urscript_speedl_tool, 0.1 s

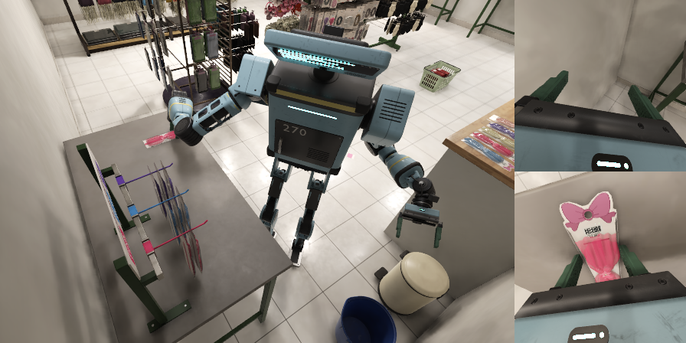R -400 980 1158, -24 96 -16, 56 0 -83, 69. L 619 854 477, -35 28 -89, -89 19 41, 110. Base. Camera 996, 4 74 67, 100 -5 0

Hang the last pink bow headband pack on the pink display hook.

speedl(in_tool([-0.059, 0.045, -0.096, 0.08, 0.14, -0.30]), a=5) # right
rq_move(99) # right
speedl(in_tool([0.000, 0.000, 0.000, 0.00, 0.00, 0.00]), a=5) # left
rq_move(0) # left
set_base([0.000, 0.000, 0.00])
